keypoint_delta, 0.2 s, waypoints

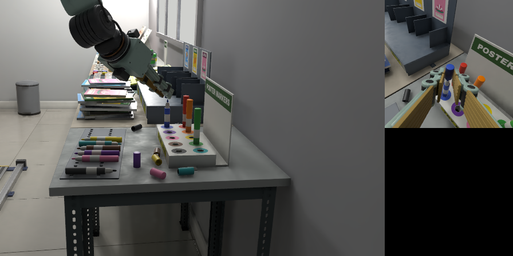R -81 228 1227, 49 57 66, 80 0 -59, 18. Base. Camera 388, 1 27 96, 100 -4 0

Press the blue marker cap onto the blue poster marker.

R500509500515500489485500511 B500500500
